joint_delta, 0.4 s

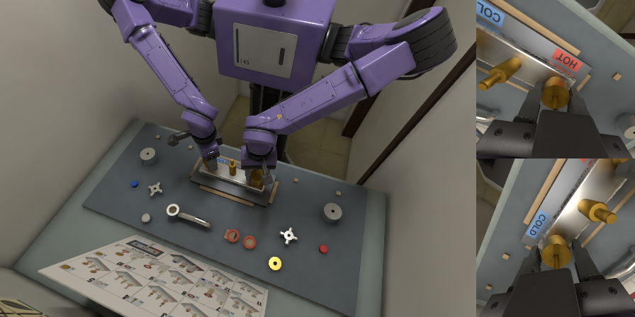R joints 127 16 46 107 -41 -64 -52, 445 -57 94, 0 0 -100, 69 72 0, 53. L joints 130 23 42 112 -43 -62 -78, 440 102 95, 0 0 -100, -37 93 0, 43. Torso joints 765. Base. Camera 798 199 744, -50 -22 -83, -38 92 -2

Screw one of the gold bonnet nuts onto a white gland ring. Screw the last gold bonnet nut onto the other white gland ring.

R399573608499416382001500 L406574599497426393030493 B500500500
